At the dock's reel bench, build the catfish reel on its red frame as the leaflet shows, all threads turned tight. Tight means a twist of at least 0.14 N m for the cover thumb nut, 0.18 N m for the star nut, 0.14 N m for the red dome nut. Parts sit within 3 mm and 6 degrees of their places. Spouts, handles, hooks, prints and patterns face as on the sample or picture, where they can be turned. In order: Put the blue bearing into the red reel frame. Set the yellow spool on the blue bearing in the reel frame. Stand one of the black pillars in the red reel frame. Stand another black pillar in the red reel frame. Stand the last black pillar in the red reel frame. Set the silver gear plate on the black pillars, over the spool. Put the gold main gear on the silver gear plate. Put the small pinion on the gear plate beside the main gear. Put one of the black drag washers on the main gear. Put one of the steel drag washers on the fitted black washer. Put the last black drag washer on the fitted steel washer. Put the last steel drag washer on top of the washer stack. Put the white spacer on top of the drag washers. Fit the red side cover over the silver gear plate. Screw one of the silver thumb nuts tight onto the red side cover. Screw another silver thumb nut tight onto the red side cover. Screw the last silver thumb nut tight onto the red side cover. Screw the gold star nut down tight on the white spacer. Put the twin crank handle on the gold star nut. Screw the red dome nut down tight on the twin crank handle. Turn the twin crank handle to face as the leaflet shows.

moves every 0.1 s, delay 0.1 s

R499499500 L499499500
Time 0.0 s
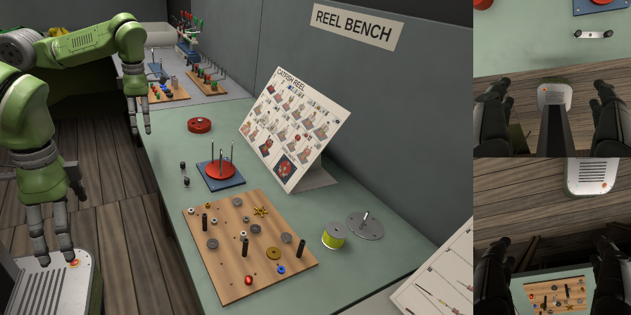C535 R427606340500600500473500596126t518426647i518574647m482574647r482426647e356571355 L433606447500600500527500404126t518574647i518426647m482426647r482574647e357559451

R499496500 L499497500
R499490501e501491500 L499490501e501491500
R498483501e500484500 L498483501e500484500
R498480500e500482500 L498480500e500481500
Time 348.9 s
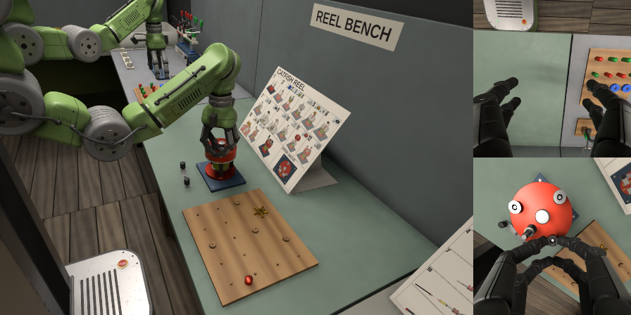C535 R495615420500600500594500466012t518487646i518515646m482507643r482494643e435580380 L427597536500600500457500590108t518562647i518438646m482438647r482562647e384559477

R504500498500473500500t500499500i500501500m500501500r500499500
R507499498500453500500t500499500i500501500m500501500r500499500
R508499500500444500500t500499500i500502500m500502500r500498500
R508500501500443499500
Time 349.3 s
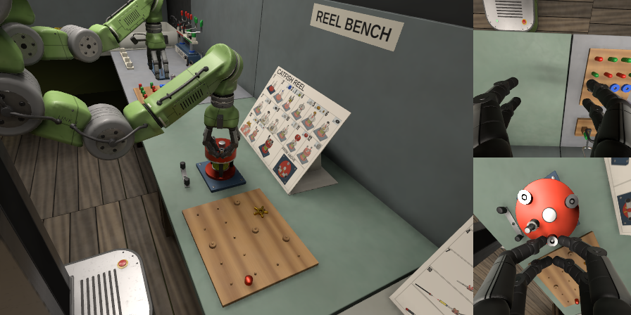C535 R497615420500600500600500503016t518485647i518517647m482508644r482493644e436579380 L427597536500600500457500590108t518562647i518438646m482438647r482562647e384559477

R508500502501442499500
R507500504500442500500t500500499i500499500
R505499506500442500500i500498500
R503499507500442500500
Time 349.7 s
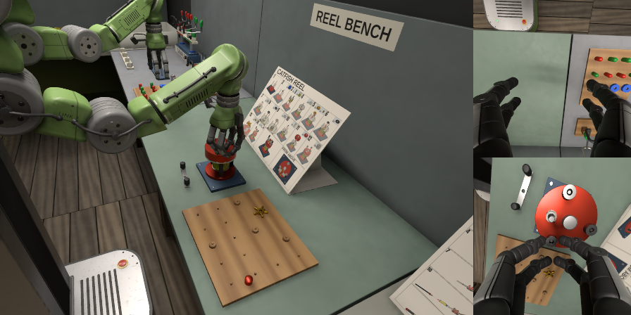C535 R500615422500600500562500578018t518484647i518518647m482509643r482492644e438575381 L427597536500600500457500590108t518562647i518438646m482438647r482562647e384559477

R502500508500442500500
R500500507500446500500
R498499504501466499500
R498499501501488499500
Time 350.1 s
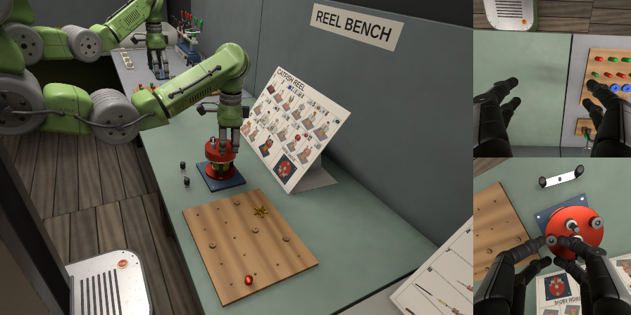C535 R502615425500600500483500599017t518483646i518516647m482509643r482492644e440571383 L427597536500600500457500590108t518562647i518438646m482438647r482562647e384559477

Rt500501500e499487500
Re500487500
hold
Rt500499500i500497500m500504503r500495503
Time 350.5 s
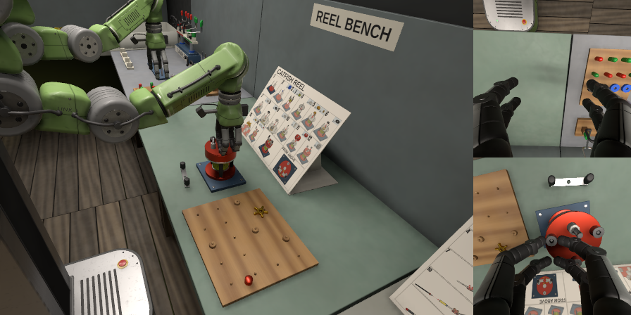C535 R501615425500600500472500596016t518484646i518516647m482509643r482492644e439570383 L427597536500600500457500590108t518562647i518438646m482438647r482562647e384559477

R499499499500502500500t500507497i500488496m500495499r500505499
R500499498500507500500t500516493i500477489m500483492r500517492
R500499495500527500500t500522490i500470483m500474485r500527485
R500499491500547500500t500519491i500473485m500481489r500520488
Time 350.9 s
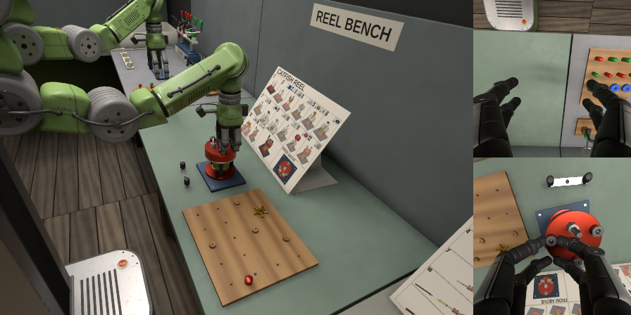C535 R501615425500600500477500597012t518485646i518513646m482506643r482494643e439570383 L427597536500600500457500590108t518562647i518438646m482438647r482562647e384559477

R498499490500556500500t500519492i500475487m500482491r500518490
R496499490500558500500t500517492i500476488m500484492r500516491
R494499491500558500500t500516493i500478489m500486493r500515492
R493499493501558500500t500514494i500479490m500487493r500513493
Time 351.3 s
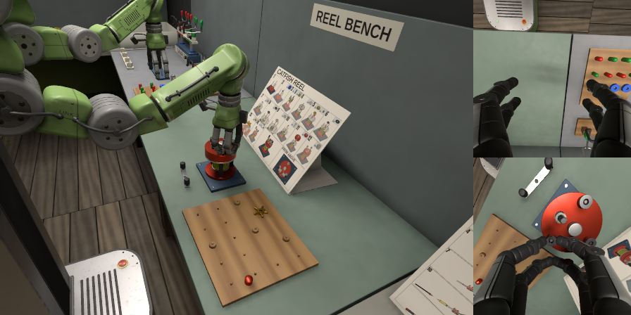C535 R501615422500600500551500586011t518486646i518513646m482506643r482495643e438574381 L427597536500600500457500590108t518562647i518438646m482438647r482562647e384559477

R492499494501558500500i500480491m500488494r500512494
R491499496500558501500t500513495m500488495
R490499498500558501500i500481492m500489495r500511495
R491499500500554500500i500482492m500490495
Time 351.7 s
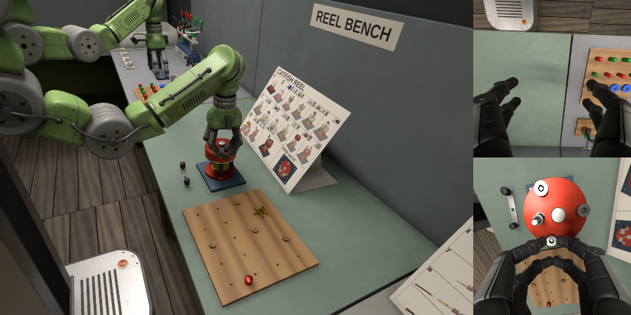C535 R498615420500600500599500517012t518486646i518513646m482506643r482495643e437579380 L427597536500600500457500590108t518562647i518438646m482438647r482562647e384559477

R494499500500534500500t500512495i500483492m500491495r500510495
R497499499500512500500t500511495i500484493m500492496r500508496
Rt500510496i500485494m500493497r500507497
Ri500486494
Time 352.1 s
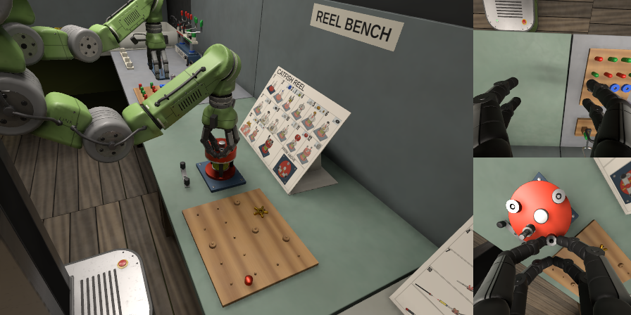C535 R495615420500600500594500465012t518485646i518514646m482506643r482495643e435581380 L427597536500600500457500590108t518562647i518438646m482438647r482562647e384559477

hold
Rt500509496m500494497r500507497
hold
Ri500487495m500494498r500506498
hold
Ri500486494r500507497
hold
Rt501509497i499487495r500506497
Rt500504499i500493498m500497499r500503499
R499499498500498500500t499500500i500499500m500499500r500500501
R501499498500484500500t500499500i500501500m500501500r500499500
R505499498500462500500t500498500i500501500m500502500r500498500
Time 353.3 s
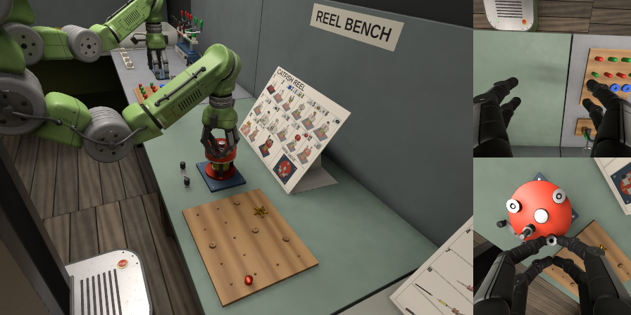C535 R495615420500600500594500467014t518485646i518515647m482507644r482494645e435581380 L427597536500600500457500590108t518562647i518438646m482438647r482562647e384559477

R508499499500447500500i500501499
R509499500500443500500
R508500502500442500500t500501500
R506500504500442500500t500502500
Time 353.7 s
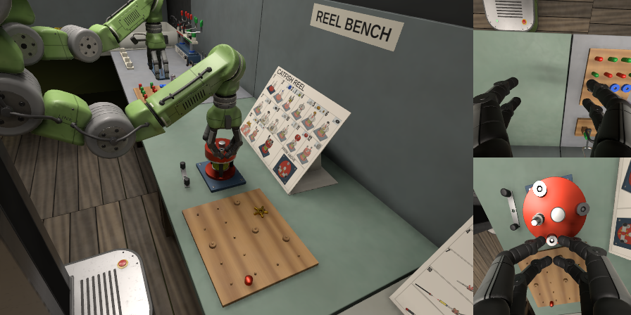C535 R499615420500600500594500535017t518483646i518516646m482509644r482492645e437578380 L427597536500600500457500590108t518562647i518438646m482438647r482562647e384559477

R505499506501442500500
R504499507501442500500
R502499508500442499500t500501499
R500499508500442499500
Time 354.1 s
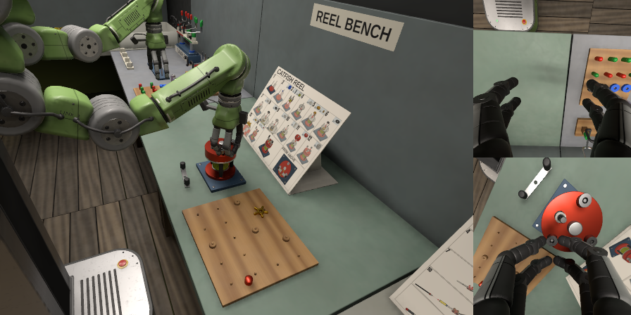C535 R501615422500600500535500594016t518484647i518517646m482509644r482492645e439574382 L427597536500600500457500590108t518562647i518438646m482438647r482562647e384559477

R499499506500455500500
R499499503500478500500
R499499500
hold
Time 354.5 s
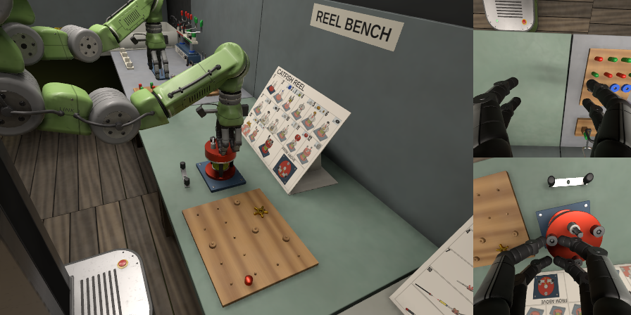C535 R501615425500600500473500596016t518484646i518517646m482509644r482492645e439571383 L427597536500600500457500590108t518562647i518438646m482438647r482562647e384559477

R499500499501500500500
R499500499
hold
R499499499500501500500t500499501i500499500m500504502r500496502
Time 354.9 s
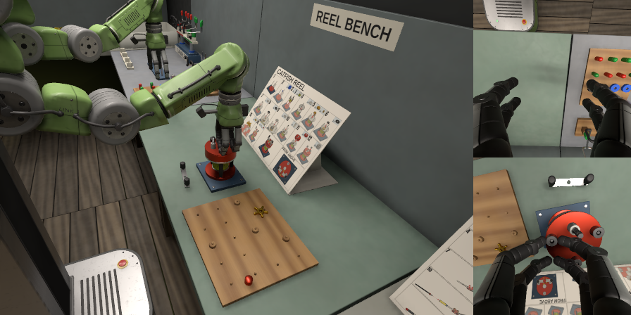C535 R501615425500600500472500596016t518484646i518517646m482509644r482492645e439571383 L427597536500600500457500590108t518562647i518438646m482438647r482562647e384559477

R499499499500503500500t500506498i500490496m500494498r500507497
R500499496500517500500t500514494i500479491m500483492r500518491
R500500493500538500500t500519491i500473487m500475487r500525486
R499499491500553500500t500516493i500476489m500480490r500519490
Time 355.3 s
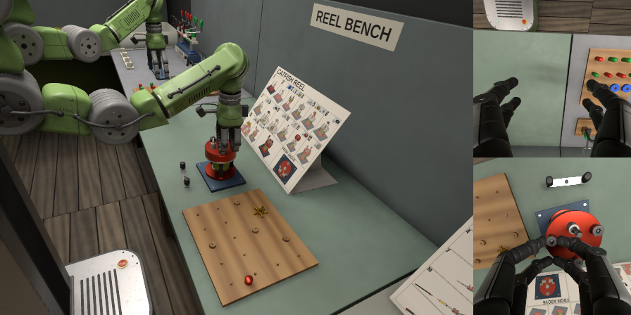C535 R501615425500600500483500598012t518486646i518514645m482507644r482495644e439572383 L427597536500600500457500590108t518562647i518438646m482438647r482562647e384559477

R497499490500557500500i500478490m500482491r500518491
R496499490500558500500t500514494i500480491m500484492r500516492
R494499491500558500500t501513495i500481492m500486493r500514493
R492499493500558500500t501511496i500483493m500487494r500513494
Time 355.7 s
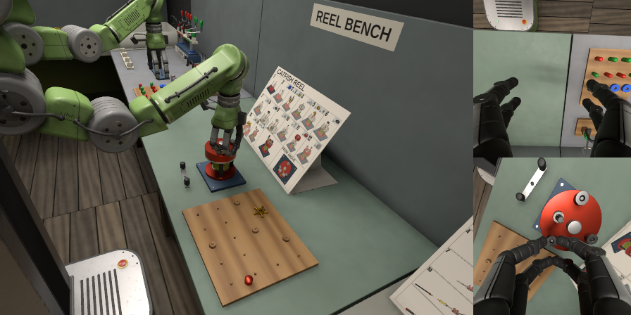C535 R500615421500600500560500580011t518486645i518514645m482506644r482496644e438576381 L427597536500600500457500590108t518562647i518438646m482438647r482562647e384559477

R491499495500558500500t500510496i500484494m500489495r500511495
R491499496500558501500t500509496i500486494m500490495r500510495
R490499498500558501500t500508497i500488496m500492497r500508497
R492500500500545500500t500506497i500489496m500494497r500506497
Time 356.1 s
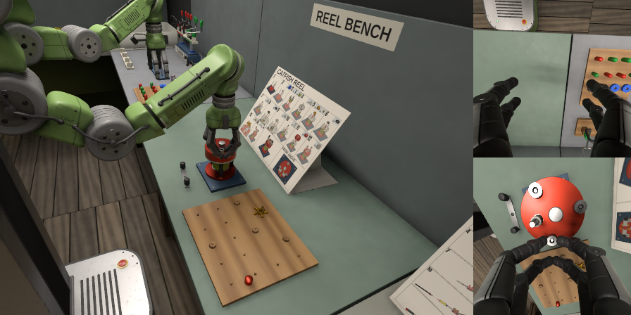C535 R497615420500600500600500506012t518486646i518514646m482506644r482495644e436580380 L427597536500600500457500590108t518562647i518438646m482438647r482562647e384559477

R496500499500522500500i500490497
Rt500506498i500491497m500495498r500505498
hold
Rt500507497i500489496m500493497r500507497
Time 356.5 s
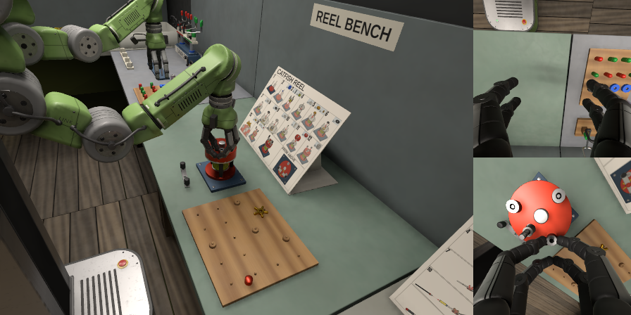C535 R495615420500600500594500465013t519485646i518514646m482507644r482495644e435581380 L427597536500600500457500590108t518562647i518438646m482438647r482562647e384559477

R499499499500498500500t500504498i500495498m500496498r500504498
R500499498500497500500t500500499i500500501m500499500r500500499
R502500498500484500500t500499500i500501500m500501500r500499500
R505500498500462500500t500498500i500502500m500502500r500498500
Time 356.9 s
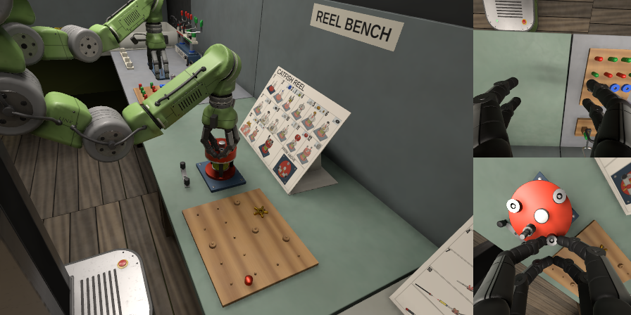C535 R495615420500600500594500467014t519485646i518515646m482507645r482494644e435580380 L427597536500600500457500590108t518562647i518438646m482438647r482562647e384559477

R507499499500447500500
R508499500501443500500
R508499502501442500500t500501500
R507499504500442499500t500502500
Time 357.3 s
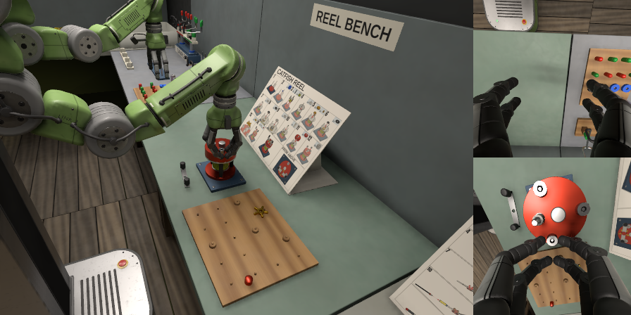C535 R498615420500600500594500534018t519483646i518517646m482509645r482493644e437578380 L427597536500600500457500590108t518562647i518438646m482438647r482562647e384559477

R505499506500442499500
R504500507500442500500m500503500r500497500
R502499508500442500500i500499500
R500499508500442500500
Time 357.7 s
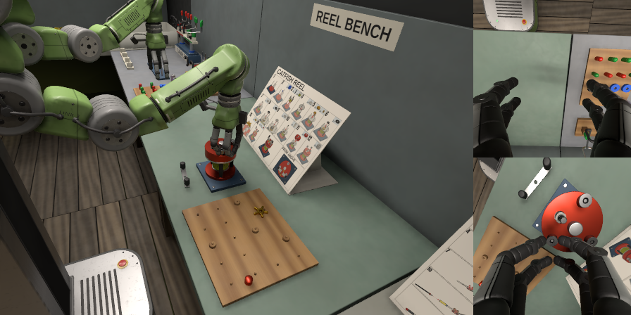C535 R501615422500600500534500594016t519484646i518517646m482510645r482492644e439574382 L427597536500600500457500590108t518562647i518438646m482438647r482562647e384559477

R499499506501455500500r500498501
R499500503501478500500
hold
Re497489498
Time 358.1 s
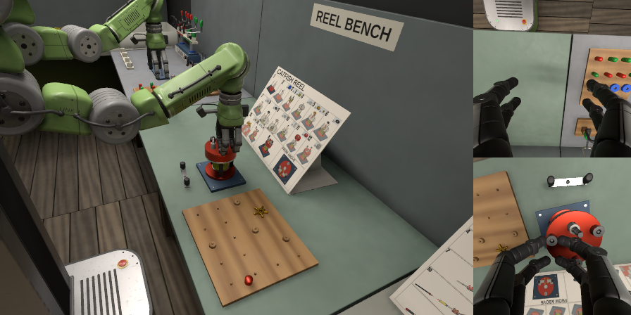C535 R501615425500600500473500596016t519484646i518516646m482512645r482489645e439571383 L427597536500600500457500590108t518562647i518438646m482438647r482562647e384559477

Re497489498
R499499499
hold
hold
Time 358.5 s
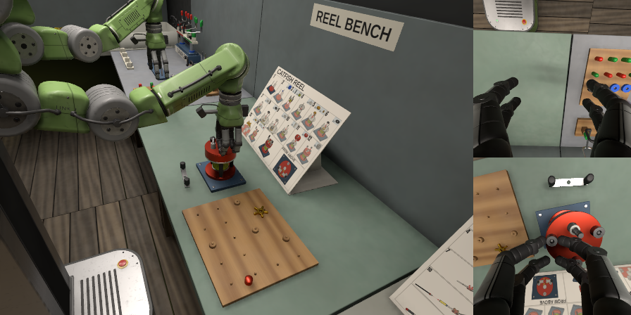C535 R501615425500600500473500596016t519484646i518516646m482512645r482489645e439569383 L427597536500600500457500590108t518562647i518438646m482438647r482562647e384559477

R499499499500502499500t500499500m500503502r500498501
R499499498500507499500t500508497i500487495m500491497r500510496
R500499494500527500500t500517493i500476489m500479490r500522489
R499500491500547500500t500523489i500469483m500471483r500529483
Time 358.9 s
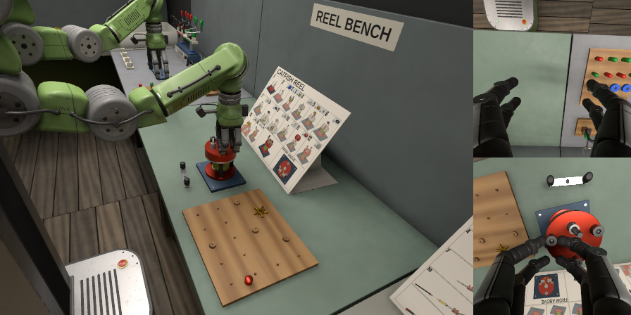C535 R501615425501600500477500597014t519484646i518515646m482512645r482489645e438569383 L427597536500600500457500590108t518562647i518438646m482438647r482562647e384559477

R498499490500556500500t500520491i500471485m500479488r500521488
R496499490500558500500t500518492i500473487m500481490r500519490
R495499491500558500500t500516493i500476489m500484492r500516492e497506496
R493499492501558500500t500514494i500478490m500485493r500514493
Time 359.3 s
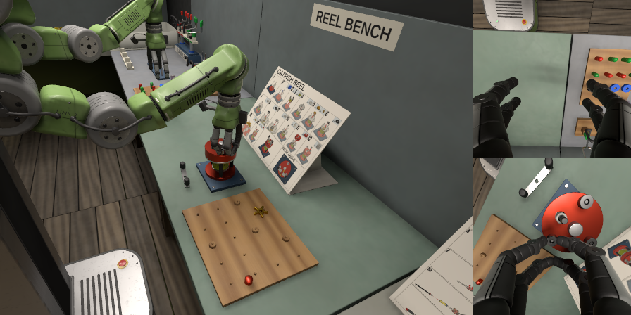C535 R501615422501600500551500586011t519487646i518514646m482506643r482496643e438573381 L427597536500600500457500590108t518562647i518438646m482438647r482562647e384559477

R492499494501558500500t500513494i500480491m500487494r500512494
R491500496500558501500t500512495i500481492m500489495r500511495
R490500497500558501500t500511496i500483493m500490496r500509496
R491499499500554500500t500510496i500484493m500491496r500508496
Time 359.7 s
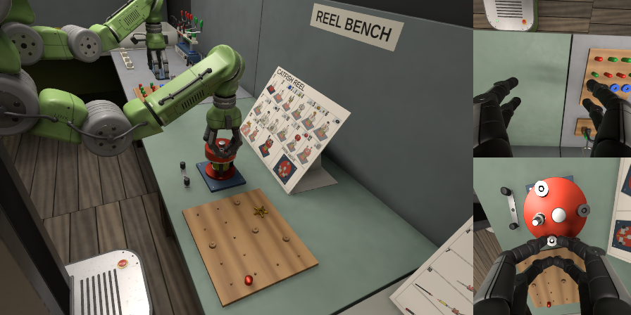C535 R498615420500600500599500517011t519486646i518514646m482507643r482496643e436577380 L427597536500600500457500590108t518562647i518438646m482438647r482562647e384559477

R494499500500534500500i500485494m500492497r500508497
R497499499500512500500t500509496i500487495m500493497r500506497
Rt500508497m500494498r500505498
Ri500489496m500495498r500504498
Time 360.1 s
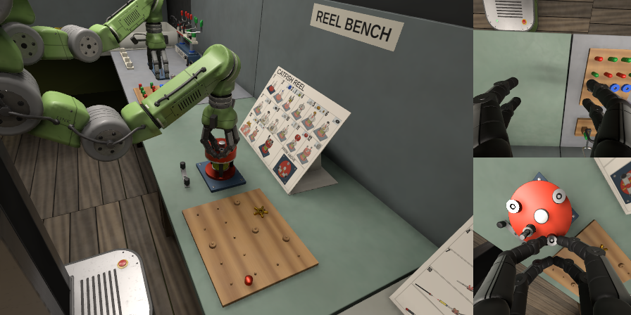C535 R495615420500600500594500465012t519486646i518514646m482507644r482495644e435580379 L427597536500600500457500590108t518562647i518438646m482438647r482562647e384559477

Rt500506498i500491497m500496499r500503499
R500500498500498500500t500502499i500497499m500499499r500501499
R501500498500492500500t500499500i500501500m500500499r500499500
R503500498500473500500m500501500
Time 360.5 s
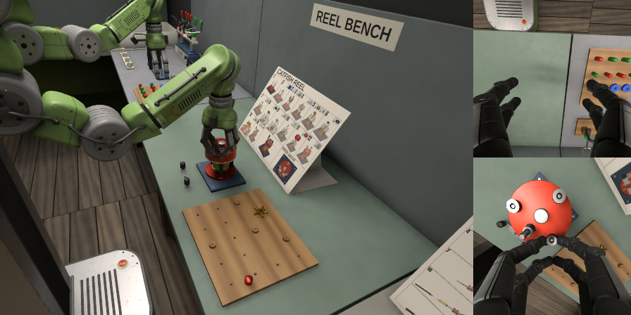C535 R495615420500600500595500468013t519485646i518515646m482508644r482494644e435580380 L427597536500600500457500590108t518562647i518438646m482438647r482562647e384559477

R507500498500453500500t500499500i500502500m500502500r500498500
R508499499500444500500r500499500
R508499502500442500500
R507499504500442500500
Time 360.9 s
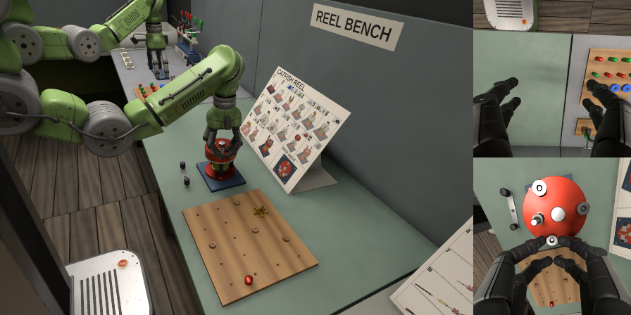C535 R498615420500600500594500534017t519484647i518517646m482510644r482493644e436577380 L427597536500600500457500590108t518562647i518438646m482438647r482562647e384559477

R506499505500442500500t500501500
R505499506501442500500i500499500m500503501r500495501
R503499507501442500500t499500500m500504502r500493502
R501499508500442499500t500499500m500504501
